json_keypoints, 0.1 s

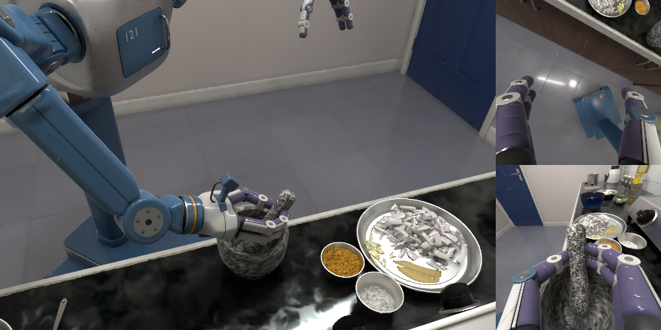R 631 -237 119, 60 72 -36, 76 -64 -1, 20, tips 0 -20 144, 12 17 145, -12 17 146. L 538 232 269, 31 -26 -91, -40 -91 13, 126, tips 0 75 145, 12 -74 147, -12 -74 147. Camera 819 -691 646, -36 67 -65, 88 47 0
{"right": {"points": [558.8, -322.9, 162.2, 615.4, -224.0, 119.5, 645.8, -249.7, 118.9], "thumb": [0.0, -19.9, 143.6], "index": [11.5, 17.3, 145.5], "middle": [-11.5, 16.9, 145.9]}, "left": {"points": [501.1, 263.7, 378.6, 508.7, 165.9, 278.1, 567.3, 298.4, 259.7], "thumb": [0.0, 75.2, 145.4], "index": [11.5, -74.1, 146.5], "middle": [-11.5, -74.1, 146.5]}}

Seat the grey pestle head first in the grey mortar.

{"right": {"points": [557.7, -322.5, 164.0, 619.8, -228.4, 121.1, 639.0, -244.6, 120.7], "thumb": [0.0, 9.8, 128.7], "index": [11.5, -8.3, 134.4], "middle": [-11.5, -9.8, 132.2]}, "left": {"points": [500.4, 263.8, 378.8, 508.3, 165.9, 278.2, 566.7, 298.6, 259.9]}}
